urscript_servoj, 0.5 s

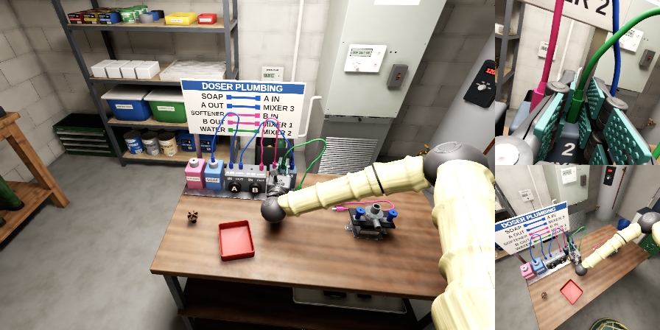R joints 87 43 56 108 -14 95 123, 846 -287 122, 91 -41 4, -41 -91 -1, 15. Torso joints 730. Camera 130 -14 730, 77 -13 -63, -17 -98 0
servoj([1.5270, 0.7492, 0.9773, 1.8857, -0.2463, 1.6586, 2.1511])
rq_move(221)
set_torso([0.730])

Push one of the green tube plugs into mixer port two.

servoj([1.5261, 0.7490, 0.9758, 1.8862, -0.2417, 1.6568, 2.1513])
rq_move(255)
set_torso([0.729])
